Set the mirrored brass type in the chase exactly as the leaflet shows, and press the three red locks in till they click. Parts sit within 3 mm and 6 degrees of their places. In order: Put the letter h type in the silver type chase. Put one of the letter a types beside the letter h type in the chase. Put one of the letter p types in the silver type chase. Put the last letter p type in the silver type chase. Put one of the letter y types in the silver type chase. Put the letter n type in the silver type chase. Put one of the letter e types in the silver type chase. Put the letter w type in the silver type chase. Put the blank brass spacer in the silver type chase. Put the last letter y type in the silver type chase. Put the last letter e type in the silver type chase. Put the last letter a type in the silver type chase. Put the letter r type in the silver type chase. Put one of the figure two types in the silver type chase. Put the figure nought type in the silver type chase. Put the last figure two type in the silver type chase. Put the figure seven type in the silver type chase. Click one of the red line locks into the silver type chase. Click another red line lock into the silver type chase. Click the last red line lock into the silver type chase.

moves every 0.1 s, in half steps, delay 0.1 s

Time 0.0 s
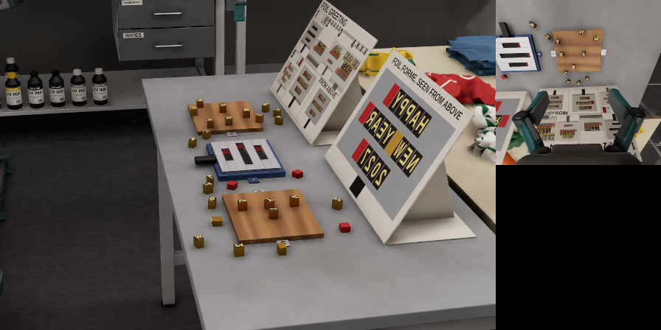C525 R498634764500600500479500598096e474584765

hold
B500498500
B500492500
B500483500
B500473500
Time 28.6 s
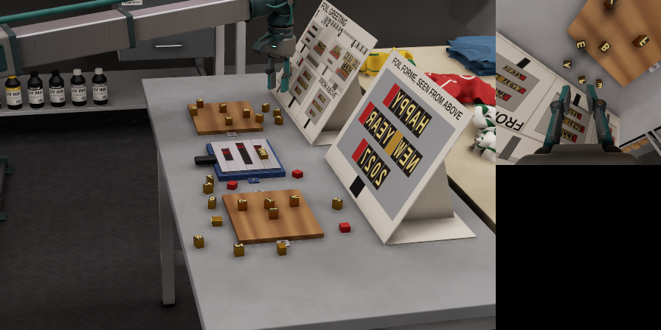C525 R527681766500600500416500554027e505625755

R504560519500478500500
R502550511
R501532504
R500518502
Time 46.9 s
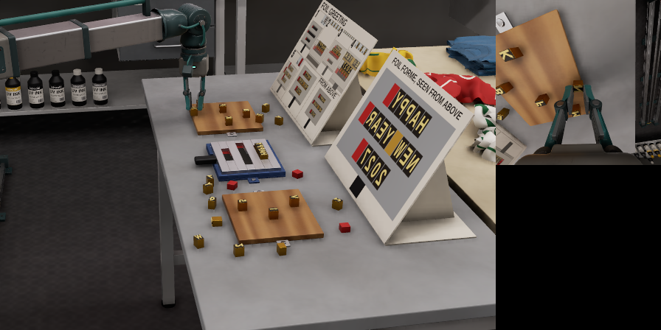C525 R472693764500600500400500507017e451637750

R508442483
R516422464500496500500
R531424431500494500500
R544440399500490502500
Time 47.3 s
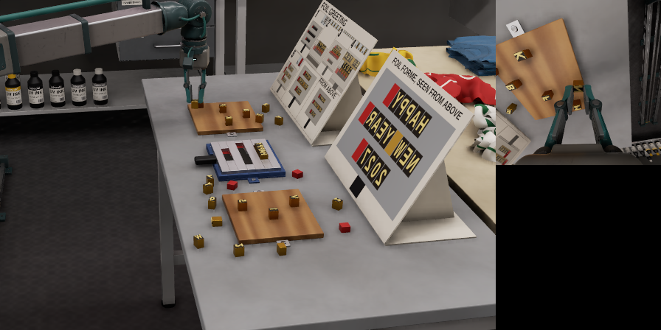C525 R473686761500600500400500507017e452631748

R558466369500488502500
R566484354500486500500
R569496347498484500500
R570500345498484500500
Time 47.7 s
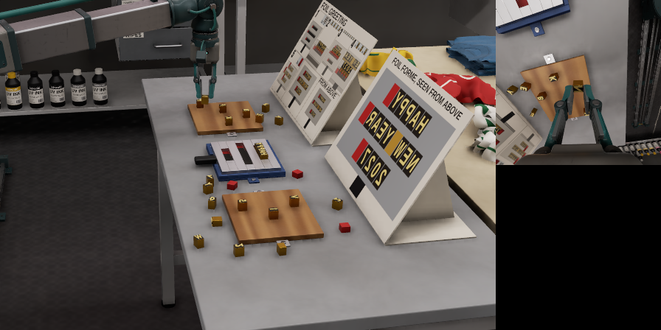C525 R481678742499600501400499500017e459624731

R568500345498484500500
R568500345500486500500
R568500345500486498500
R569504347498486498500
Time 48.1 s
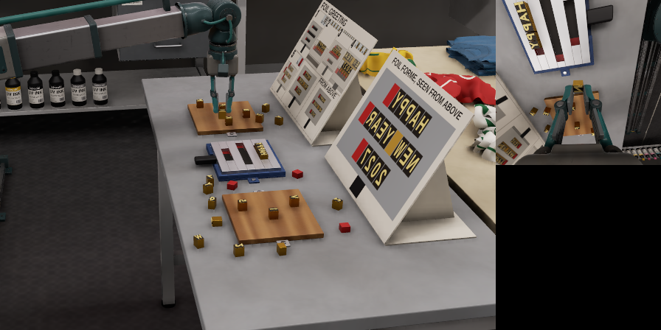C525 R493678717499600500400499491017e469624708

R565518356498486500500
R558534371498486500500
R543552405
R527560438500494500500
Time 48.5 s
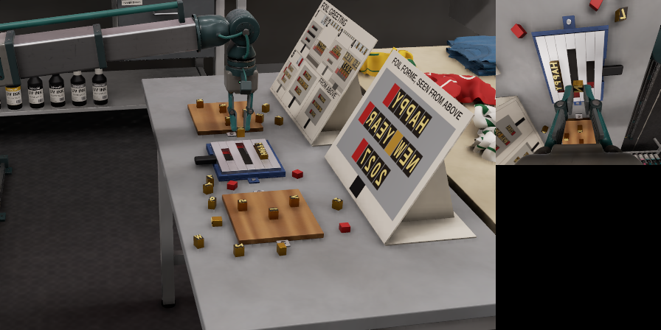C525 R504680692500600500401500483017e479626687

R512550470
R505536487
R501520496
R500510500
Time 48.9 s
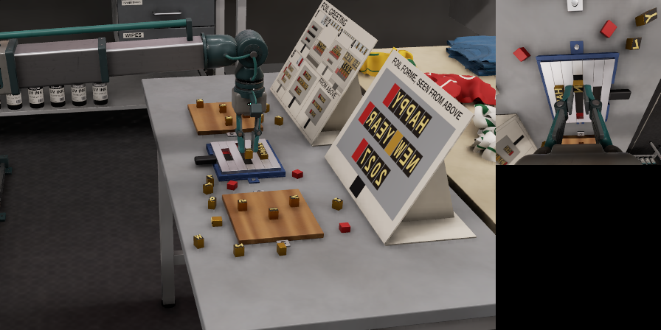C525 R507689685500600500402500480017e483633680

hold
hold
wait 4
R500504498
R501506496
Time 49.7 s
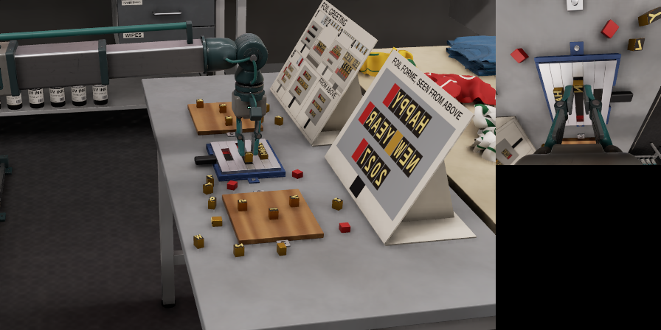C525 R507690685500600500402500481017e483634680

R501510496
R500510498
R500512498
R500512498
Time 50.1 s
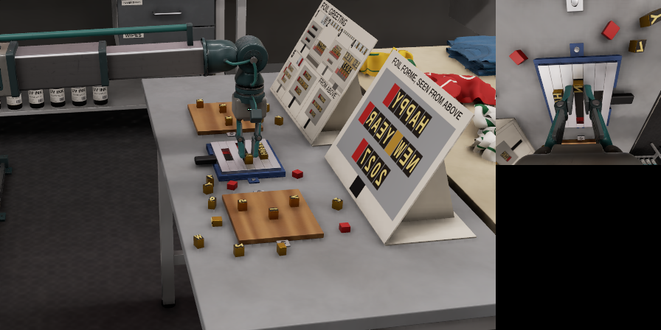C525 R507692684500600500402500481017e483636680

R500510498
R500506498
hold
R500502500500500500510
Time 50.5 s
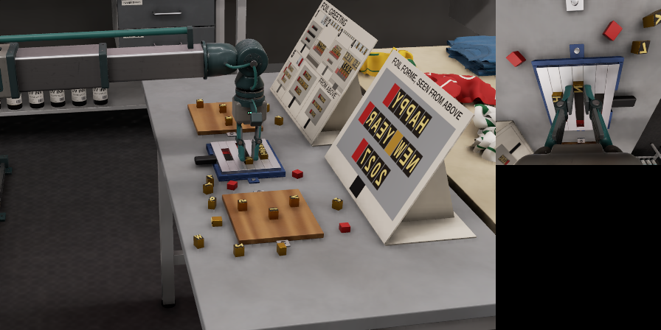C525 R507693684500600500402500481017e483637680

hold
R500502500
hold
hold
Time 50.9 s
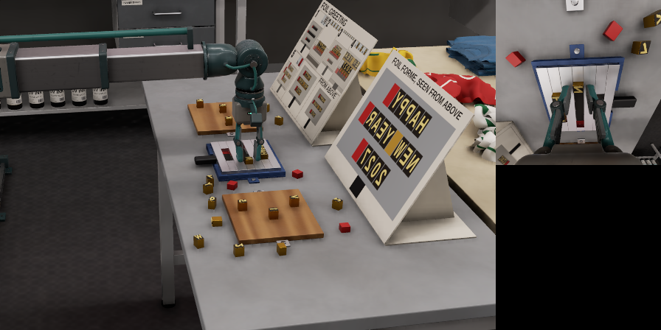C525 R507694684500600500402500481027e483637680

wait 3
R500488500
R499470504
R501444516500502500500
R503424535500508500500
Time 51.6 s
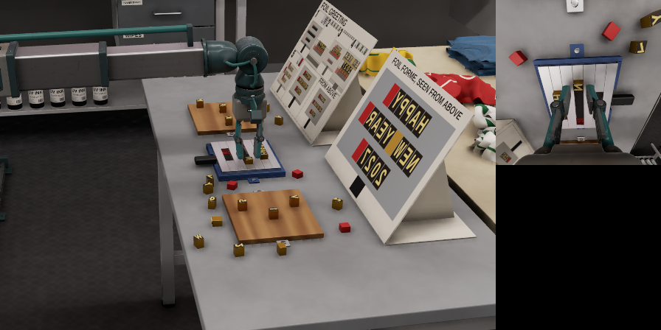C525 R507691684500600500402500481027e483636680

R508426569500516500500
R513440603500524500500
R517466634500532500500
R519484651500536500500
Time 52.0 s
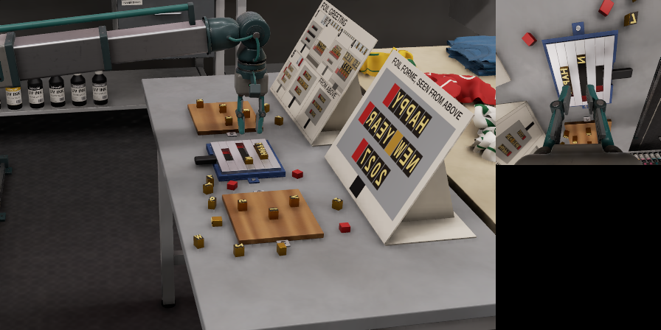C525 R509680696500600500400500490027e484626688

R517496659500538500500
R519500663500540500500
R518502665500540500500
R519504663500540500500
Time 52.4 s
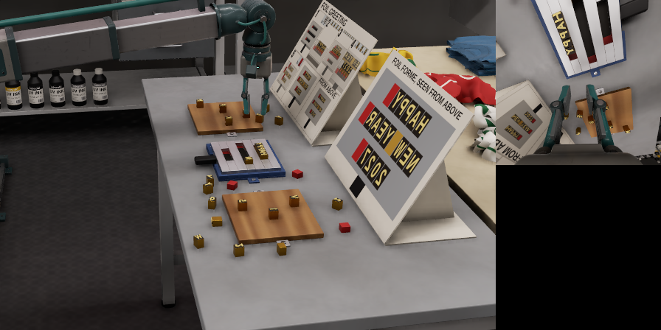C525 R512678722500600500401500512027e488624711

R517514653500536500500
R515528634500532500500
R512544599502524500500
R507552563502516500500
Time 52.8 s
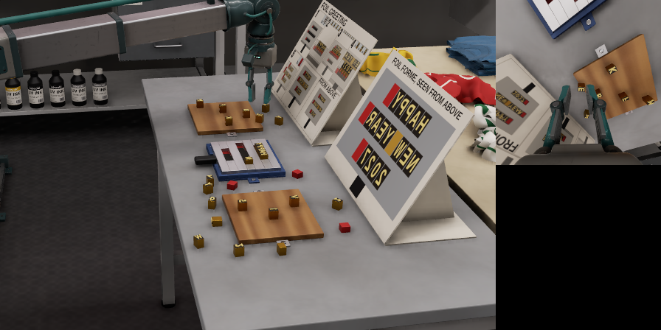C525 R515681747500600499405500532027e492625735

R504546531
R501532515
R501516504
R500508500
